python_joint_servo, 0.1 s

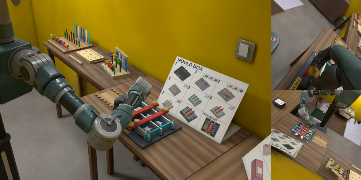R joints -4 64 0 107 99 -80 -70, 382 -303 75, 0 0 -100, 11 99 0, 20, tips 14 30 124, 24 65 126, 6 65 125, -10 41 58, -22 41 53. Torso joints 704. Base. Camera -449 -974 833, 70 50 -50, 59 -81 2
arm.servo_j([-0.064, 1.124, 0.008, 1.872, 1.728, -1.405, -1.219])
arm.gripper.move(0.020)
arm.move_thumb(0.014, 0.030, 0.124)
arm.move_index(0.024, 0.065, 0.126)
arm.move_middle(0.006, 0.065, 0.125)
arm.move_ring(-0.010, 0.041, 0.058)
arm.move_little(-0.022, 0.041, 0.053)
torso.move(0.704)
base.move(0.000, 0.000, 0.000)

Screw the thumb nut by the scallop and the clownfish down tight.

arm.servo_j([-0.195, 1.127, 0.117, 1.934, 1.684, -1.296, -1.061])
arm.gripper.move(0.005)
arm.move_thumb(0.018, 0.056, 0.114)
arm.move_index(0.022, 0.049, 0.120)
arm.move_middle(0.006, 0.052, 0.120)
arm.move_ring(-0.010, 0.042, 0.056)
arm.move_little(-0.021, 0.041, 0.052)
